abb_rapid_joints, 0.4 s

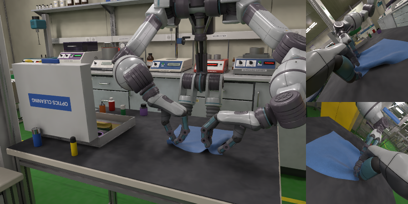R joints 60 12 -56 64 79 -65 -58, 728 106 31, 1 7 -100, 0 100 7, 0, tips 23 51 152, 29 70 154, 6 68 153. L joints 60 37 -57 49 128 -77 -102, 734 250 30, 0 -44 -90, 1 90 -44, 24, tips 22 -36 153, 30 -80 154, 6 -80 154. Torso joints 552. Base. Camera 1510 387 377, -88 -41 -25, -42 91 -3
T_ROB_R: MoveAbsJ [60.2,12.5,-56.4,64.2,78.7,-64.8,-58.0], vmax, fine, tool0;
T_ROB_R: g_MoveTo 0.0;
T_ROB_R: Set_thumb [22.8,50.9,151.6];
T_ROB_R: Set_index [29.4,70.2,154.1];
T_ROB_R: Set_middle [5.6,67.7,152.7];
T_ROB_L: MoveAbsJ [60.1,36.6,-57.2,49.1,127.6,-76.7,-101.9], vmax, fine, tool0;
T_ROB_L: g_MoveTo 23.7;
T_ROB_L: Set_thumb [22.2,-36.1,152.9];
T_ROB_L: Set_index [30.0,-80.0,154.4];
T_ROB_L: Set_middle [5.6,-80.4,154.1];
Set_torso [551.7];
Set_base [0.0,0.0,0.0];

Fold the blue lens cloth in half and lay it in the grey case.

T_ROB_R: MoveAbsJ [60.1,12.4,-56.4,63.9,78.6,-64.6,-58.3], vmax, fine, tool0;
T_ROB_R: Set_thumb [23.9,70.9,143.4];
T_ROB_R: Set_index [29.0,54.3,147.8];
T_ROB_R: Set_middle [6.1,63.5,150.4];
T_ROB_L: MoveAbsJ [61.1,35.5,-57.0,45.4,127.3,-78.6,-103.5], vmax, fine, tool0;
T_ROB_L: g_MoveTo 30.4;
T_ROB_L: Set_thumb [20.4,-29.8,153.8];
T_ROB_L: Set_middle [5.6,-80.5,154.1];
